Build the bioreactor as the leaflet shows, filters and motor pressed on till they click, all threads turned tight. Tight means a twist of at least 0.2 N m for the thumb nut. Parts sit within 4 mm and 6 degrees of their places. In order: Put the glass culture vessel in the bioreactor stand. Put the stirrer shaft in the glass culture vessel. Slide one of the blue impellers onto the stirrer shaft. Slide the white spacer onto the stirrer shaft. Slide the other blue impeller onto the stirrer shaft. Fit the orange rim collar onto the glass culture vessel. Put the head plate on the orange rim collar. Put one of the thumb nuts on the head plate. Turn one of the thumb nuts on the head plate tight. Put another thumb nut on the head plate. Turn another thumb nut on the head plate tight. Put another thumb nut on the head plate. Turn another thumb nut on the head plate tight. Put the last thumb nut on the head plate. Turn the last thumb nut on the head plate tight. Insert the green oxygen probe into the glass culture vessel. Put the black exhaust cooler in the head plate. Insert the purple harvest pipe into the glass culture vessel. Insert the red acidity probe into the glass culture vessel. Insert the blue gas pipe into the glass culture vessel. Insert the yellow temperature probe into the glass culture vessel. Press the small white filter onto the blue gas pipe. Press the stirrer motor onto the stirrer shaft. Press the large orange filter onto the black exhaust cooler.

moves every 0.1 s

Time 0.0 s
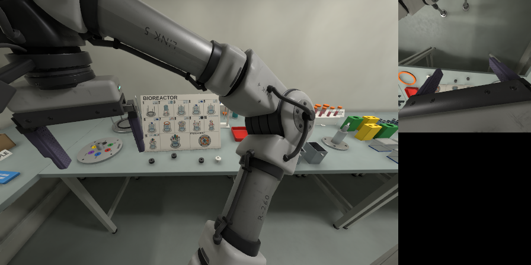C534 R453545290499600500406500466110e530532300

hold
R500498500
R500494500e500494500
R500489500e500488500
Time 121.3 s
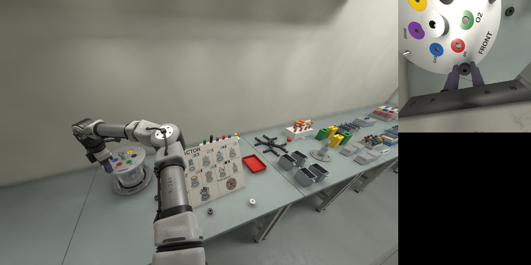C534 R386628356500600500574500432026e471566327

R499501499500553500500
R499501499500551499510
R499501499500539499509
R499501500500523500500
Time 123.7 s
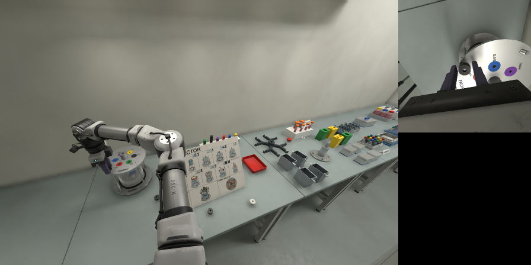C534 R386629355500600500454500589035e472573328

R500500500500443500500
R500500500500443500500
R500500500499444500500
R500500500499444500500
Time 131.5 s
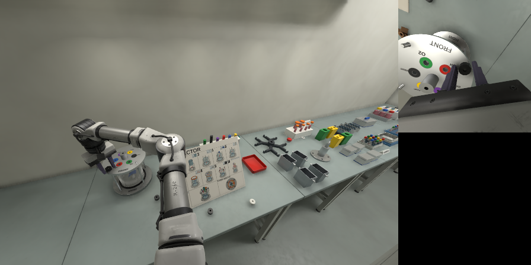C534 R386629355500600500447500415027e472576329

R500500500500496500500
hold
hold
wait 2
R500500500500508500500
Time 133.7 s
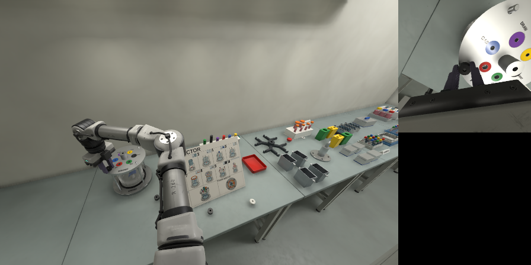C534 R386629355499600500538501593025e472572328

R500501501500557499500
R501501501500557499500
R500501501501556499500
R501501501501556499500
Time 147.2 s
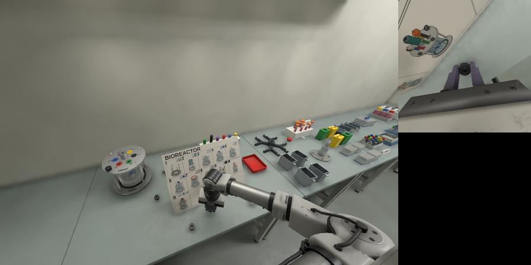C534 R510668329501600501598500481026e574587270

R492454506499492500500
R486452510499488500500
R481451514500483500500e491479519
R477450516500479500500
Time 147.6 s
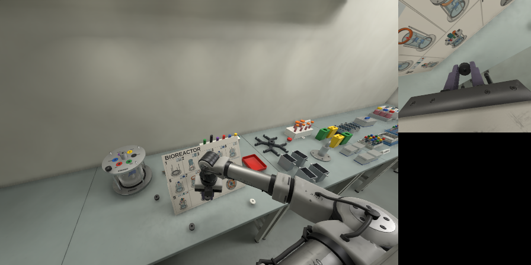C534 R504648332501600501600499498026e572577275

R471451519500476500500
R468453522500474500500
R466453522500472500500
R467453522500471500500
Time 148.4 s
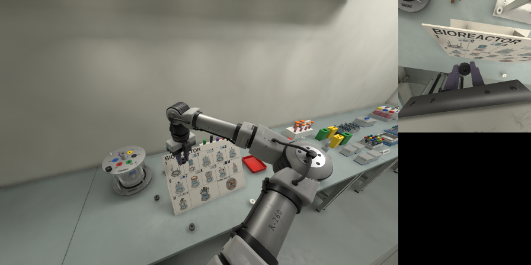C534 R476608351500600501570499571026e551561302

R463486525500469500500
R461495526500467500500
R459500527500465500500
R457501528501464501500
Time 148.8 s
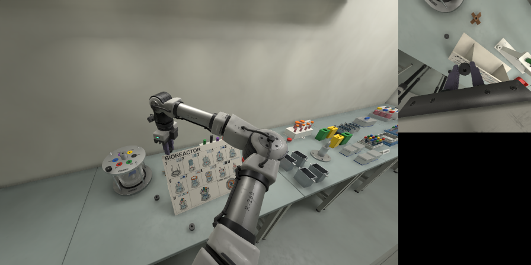C534 R459604362499600500529500596026e535562315

R457505528501464501500
R457509527501464500500
R457513528500464500500
R456515528500463500500
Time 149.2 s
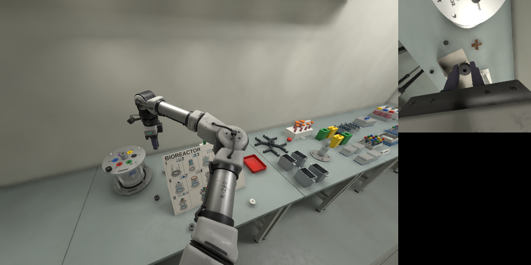C534 R440607374499600500475500597026e515566325

R456517529501463501500
R457516528501464501500
R461515526501467500500
R466512523501471500500
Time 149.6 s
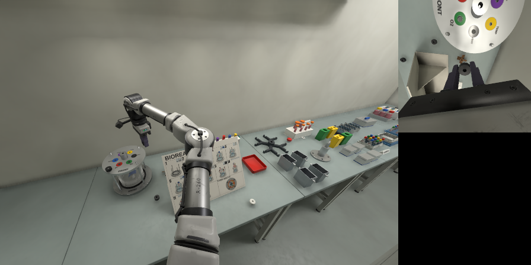C534 R422614385498600499430500571026e492571330

R476509517501479500500
R486506511501487500500
R494502505500494500500
R499500502500498500500
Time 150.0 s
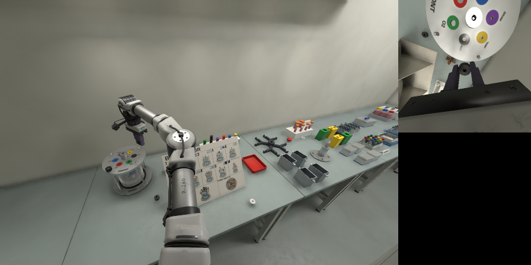C534 R415617390499600499416500554026e480572330

hold
hold
R500500500 B501501500
B507506497
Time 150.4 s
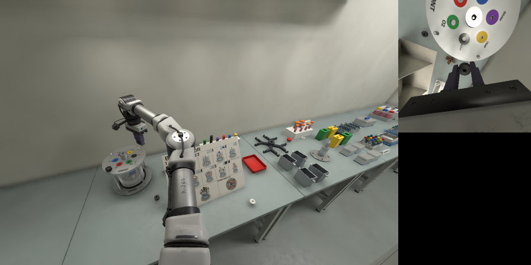C534 R415616390499600499416499554026e480572330

B517514494
B525521491
B525521491
B516514494
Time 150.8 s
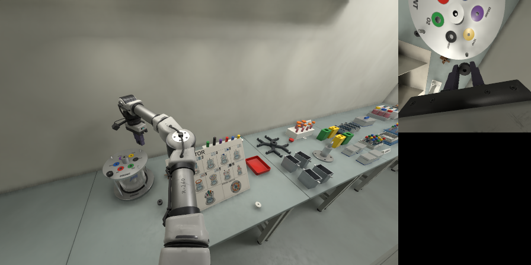C534 R415617390499600499416500554026e481572329

hold
hold
hold
hold
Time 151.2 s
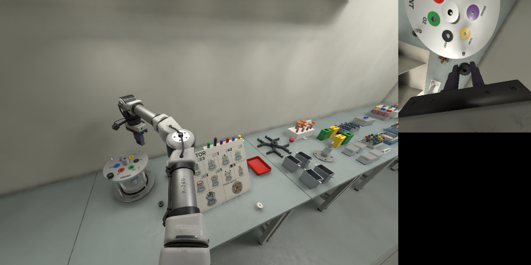C534 R415616391498600499416499554026e480572330

hold
hold
hold
R500506499
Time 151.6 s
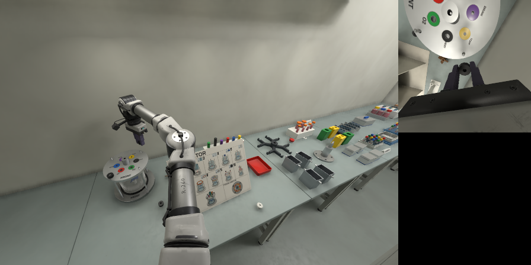C534 R415616390499600499416499554026e480572330

R500511499
R501513499
R501511500
R500508500
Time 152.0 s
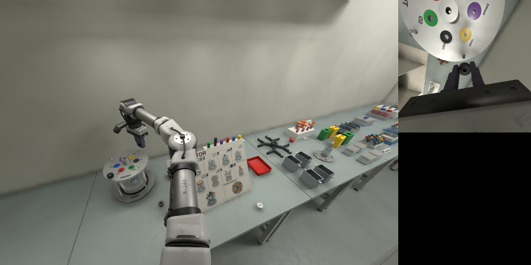C534 R415621390499600499416499554026e481575330

R500504500
R500501500501500500500
hold
hold
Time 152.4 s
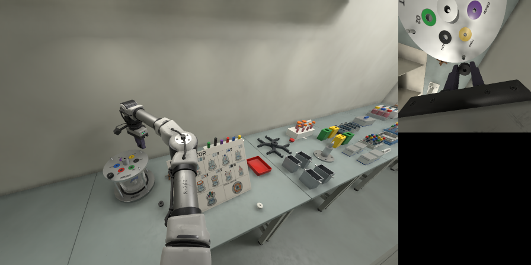C534 R415622390499600500416499554026e482575330

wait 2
R499501499
R498502497
R497502496
R497502496
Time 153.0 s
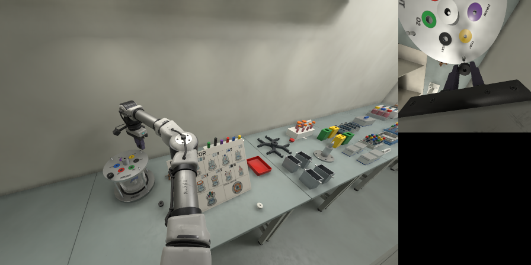C534 R414623389499600500416499554026e482575330

R497502496
R498503496
R498503496
R498504497
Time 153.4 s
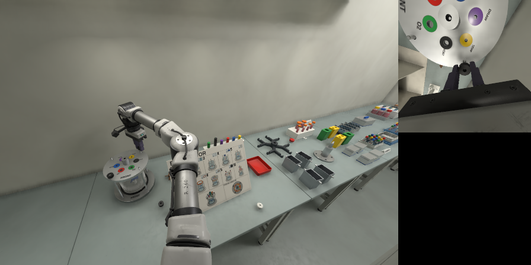C534 R413624388499600500416499554026e483576330

R499505498
R499505499
R500505500
R500505500
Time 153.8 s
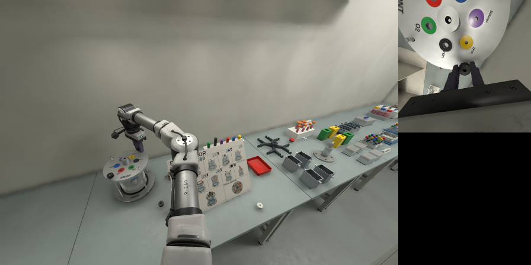C534 R413626387499600500416499554026e483577330

R500506500
R500506500
R500505500
R500505500
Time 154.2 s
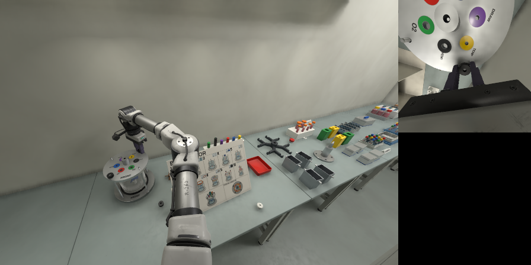C534 R413628387499600500416499554026e483578330

R500505500
R500507500
R500501501
R500500500
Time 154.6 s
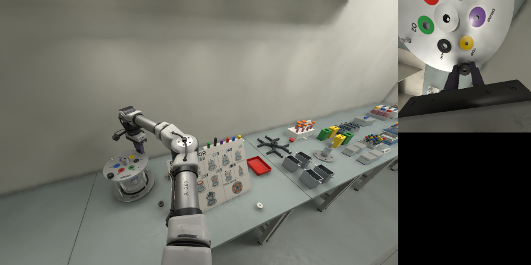C534 R413629387499600500416499554026e483578331

hold
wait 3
R500500500500501500505
R500500500500508500500
R500500500500517499500
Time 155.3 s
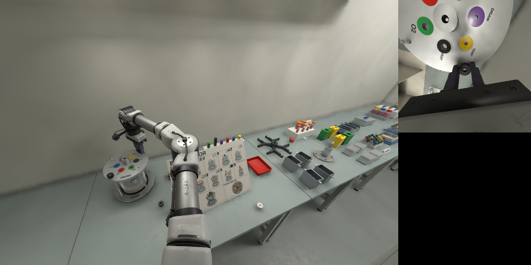C534 R413628387499600500418499558026e483578330

R500500499500532499500
R500500499500544499500
R500500499499550500500
R500500499499552500500
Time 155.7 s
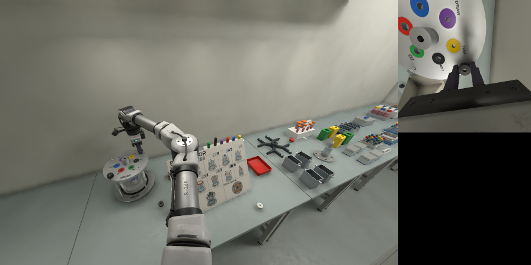C534 R413628387499600500464500593026e483577330

R501500499499552499500
R501500499500552499500
R501500499499552499500
R501500499499552499500
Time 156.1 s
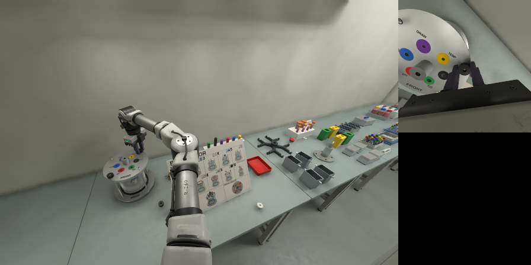C534 R413629387499600500539501592026e483577330

R500500499499552499500
R500500498499552499500
R500500498500551499500
R500500498500551500500
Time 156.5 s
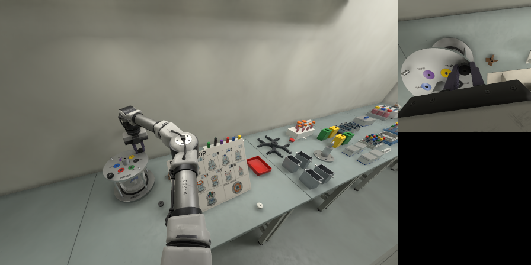C534 R413629387499600500592501539026e483576330

R500500498500552500500
R500500498499552499500
R500500498499552499500
R500500498500552499500
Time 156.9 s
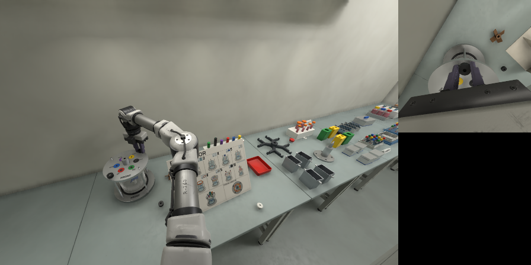C534 R413629387499600500593501464026e483575330

R500500498500552499500
R500500498499551500500
R500500498499551500500
R500500498499552499500
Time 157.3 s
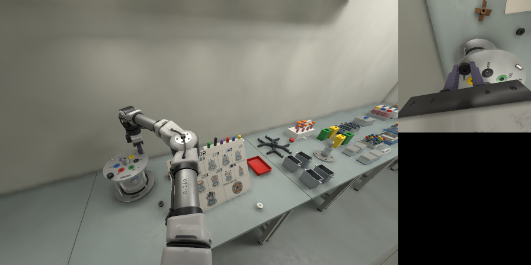C534 R413629387499600500542501409026e483574330

R499500499499552499500e499503499
R499500499499549500510
R499500499499538500500
R500500499499524500500
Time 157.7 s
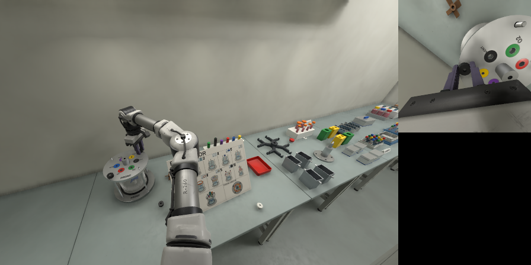C534 R413629387499600500475500403026e483574330

R500500499500505500500
R500500499500486500500
R500500500499466500500
R500501501499452500500
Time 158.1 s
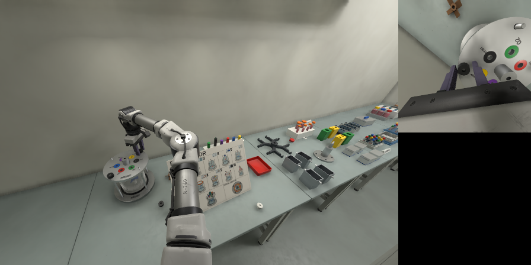C534 R413629387499600499491499400036e483574330

R500501500500445500500
R500500500500444501500
R500499500500444501500
R500500500500444500500
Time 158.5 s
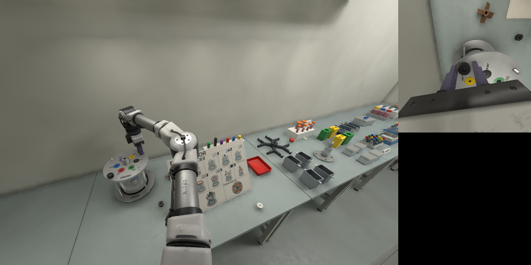C534 R413629387499600499567500426036e483575330

R500500500500444500500
R500500500500444501500
R500500500500443501500
R500500501501443501500
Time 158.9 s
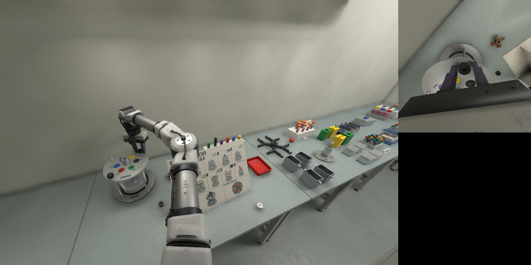C534 R413629387499600499600501500036e483576330

R500500501500444501500
R500500500500444500500
R500500500500444500500
R500500500500444501500
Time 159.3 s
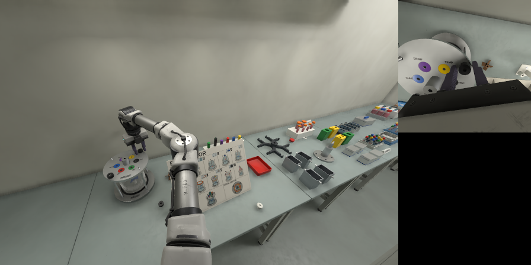C534 R413629387499600499567501574036e482577330

R500500500500444501500
R500500500500443500500
R500500500500443500500
R500500500500444501500
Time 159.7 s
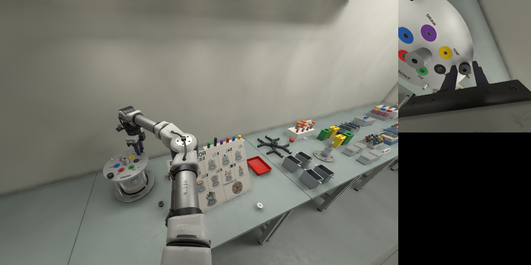C534 R413629387499600499490501599036e482577330

R500500500500444501500
R500500500500444500500
R500500500500444500500
R500500500500444500500
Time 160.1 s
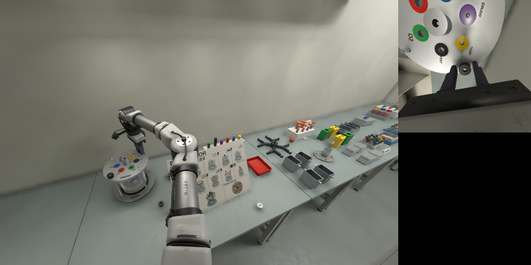C534 R413629387499600499420500559036e483578330

R500500500500443501500
R500500500500443501500
R500500500500444500500
R500500500500447500485
